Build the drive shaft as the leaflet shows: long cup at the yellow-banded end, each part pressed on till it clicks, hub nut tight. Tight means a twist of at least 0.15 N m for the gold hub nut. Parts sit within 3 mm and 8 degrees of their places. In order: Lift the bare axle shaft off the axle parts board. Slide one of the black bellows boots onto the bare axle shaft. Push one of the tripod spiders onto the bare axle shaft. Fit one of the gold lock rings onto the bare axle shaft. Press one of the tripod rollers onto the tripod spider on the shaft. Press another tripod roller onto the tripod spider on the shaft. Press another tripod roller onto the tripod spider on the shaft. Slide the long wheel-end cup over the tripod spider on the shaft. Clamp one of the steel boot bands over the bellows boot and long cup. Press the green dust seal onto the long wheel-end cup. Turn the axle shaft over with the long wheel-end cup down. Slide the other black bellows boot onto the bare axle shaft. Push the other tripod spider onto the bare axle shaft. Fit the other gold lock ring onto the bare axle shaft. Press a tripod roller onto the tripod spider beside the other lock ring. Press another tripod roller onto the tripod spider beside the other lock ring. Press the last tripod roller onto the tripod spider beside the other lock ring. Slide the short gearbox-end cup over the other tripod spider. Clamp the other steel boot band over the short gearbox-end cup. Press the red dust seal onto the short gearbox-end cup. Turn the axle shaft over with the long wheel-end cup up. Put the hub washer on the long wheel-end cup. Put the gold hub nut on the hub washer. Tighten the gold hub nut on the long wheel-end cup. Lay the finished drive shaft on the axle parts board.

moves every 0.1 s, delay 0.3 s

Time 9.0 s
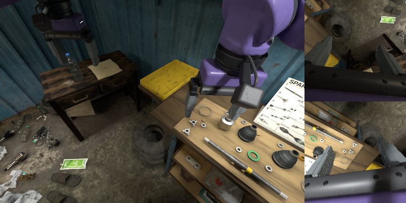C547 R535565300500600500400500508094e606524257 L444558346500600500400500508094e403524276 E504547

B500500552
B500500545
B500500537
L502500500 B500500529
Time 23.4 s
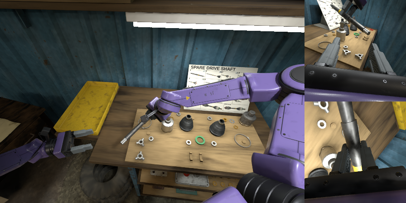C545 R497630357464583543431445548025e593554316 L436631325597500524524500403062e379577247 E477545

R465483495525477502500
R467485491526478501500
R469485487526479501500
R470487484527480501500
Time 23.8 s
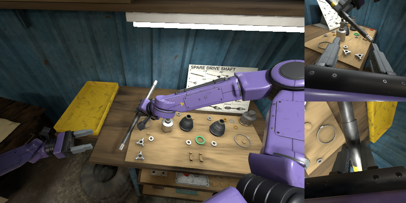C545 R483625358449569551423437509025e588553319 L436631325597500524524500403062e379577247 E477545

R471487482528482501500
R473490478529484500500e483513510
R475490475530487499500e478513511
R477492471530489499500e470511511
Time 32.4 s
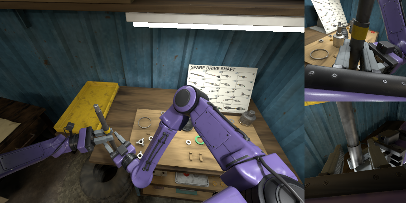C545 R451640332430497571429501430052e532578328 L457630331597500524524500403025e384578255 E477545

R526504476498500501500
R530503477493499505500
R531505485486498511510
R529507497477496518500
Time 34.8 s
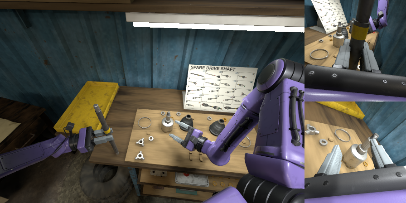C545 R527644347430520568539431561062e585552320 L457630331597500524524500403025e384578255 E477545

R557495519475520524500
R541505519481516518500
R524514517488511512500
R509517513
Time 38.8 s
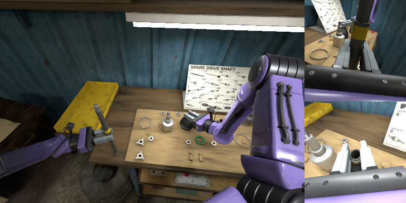C545 R550648375446531579583500556024e577548322 L457630331597500524524500403025e384578255 E477545

R471459499526472485500
R468459498530470485500
R467460495532471486500
R466460493535472488500
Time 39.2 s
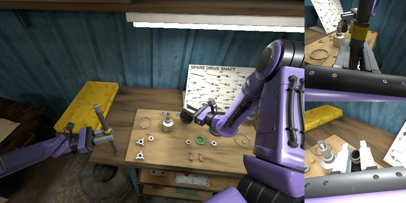C545 R545633375437525573572483568022e575538317 L457630331597500524524500403025e384578255 E477545

R465460492537474489500
R465461490538476491500
R465462489540478493500
R464463487541480496500
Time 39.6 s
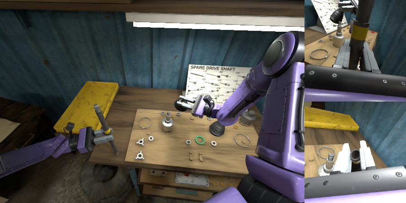C545 R533619374418514555540445574022e575533314 L457630331597500524524500403025e384578255 E477545

R463464485542482498500e517503495
R462465483543484499500e517505496
R462466482544485501500
R462467480544487502500
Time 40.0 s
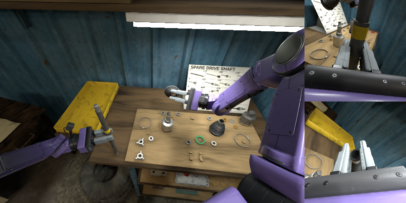C545 R521606370406502534515413547022e578531311 L457630331597500524524500403025e384578255 E477545

R461468478544489504500
R460470476544491506500
R459471475545493508500
R458473473545494509500e505514507
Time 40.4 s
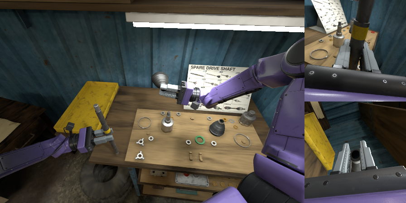C545 R507594364401490513510401498022e583533310 L457630331597500524524500403025e384578255 E477545

R457474471545496511500
R455476468544497512500
R454478466544499512500
R453480463543500513500
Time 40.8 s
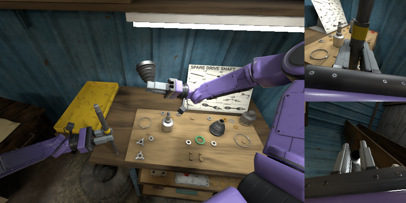C545 R493584355402479495520417448022e585536312 L457630331597500524524500403025e384578255 E477545

R452482462542501514500
R454487465536501512500
R456492470528502510500
R461499477517501506500
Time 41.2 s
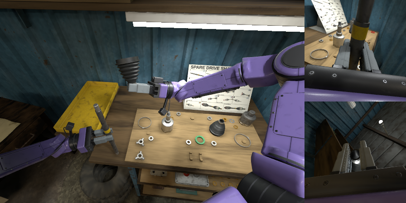C545 R477575344406473479531459414022e582540315 L457630331597500524524500403025e384577255 E477545

R467504484e477506511
R476505491
R485504495
hold
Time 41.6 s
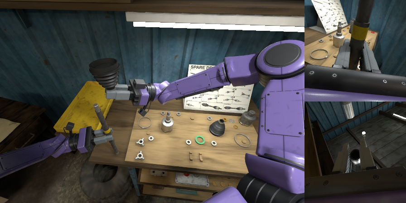C545 R461572333410470469533498406022e574541320 L457630331597500524524500403025e384578255 E477545

hold
hold
R497503499
R494507498
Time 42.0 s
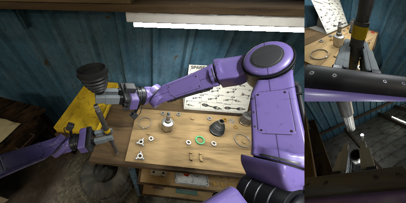C545 R455574330410470469533500406022e569543322 L457631331597500524524500403025e384578255 E477545

R488514495
R484520493
R485523494
R490523496
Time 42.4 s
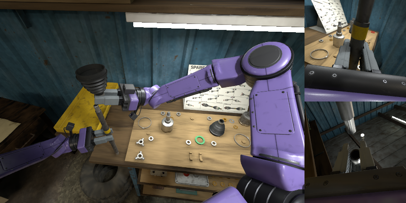C545 R454574330410470469533499406022e568543322 L457631331597500524524500403025e384578255 E477545

R495521498
R499520499
R500519499
R500520500
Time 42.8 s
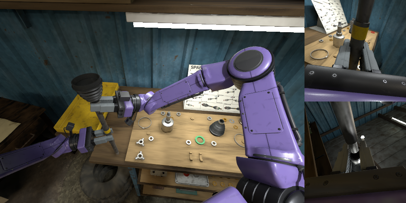C545 R449582328410470469533499406022e563548325 L457631331597500524524500403025e385578255 E477545

R500523500
R501528500
R501539500
R501545501e492531508
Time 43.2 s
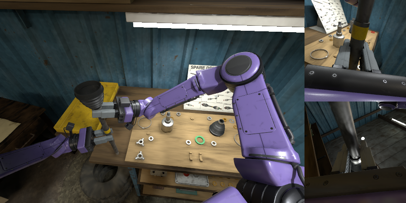C545 R449589328410470469533499406024e560552327 L457631331597500524524500403025e384578255 E477545

R501548501
R501542501
R501532499
R501522499
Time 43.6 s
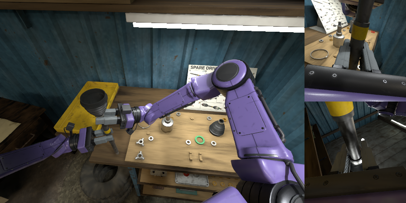C545 R449600328410470469533500406027e557559330 L457631331597500524524501403025e384578255 E477545

R500511499
hold
R501508500500500499500
hold
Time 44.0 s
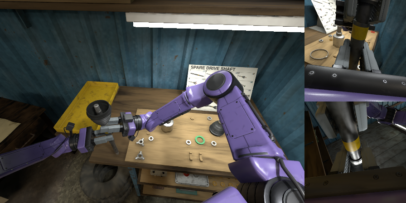C545 R449612328410470469533500406027e555568331 L457631331597500524524500403025e384578255 E477545

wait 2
R501508502500500498500
R501510503
R502512503
R502514502
R502517502
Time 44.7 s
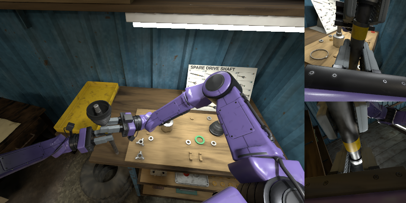C545 R449612328410470469533500406027e554568331 L457631331597500524524501403025e384578256 E477545

R501519502
R501521503
R501521503
R500507502
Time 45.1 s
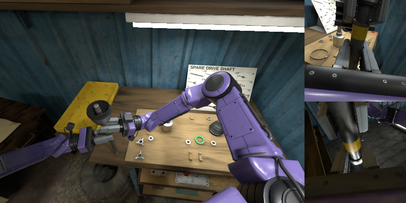C545 R449612329410469469533500406028e554568332 L457631331597500524524501403025e384578256 E477545

R501509499
R501511499
R500513501
R499501502500500500500 L499501502
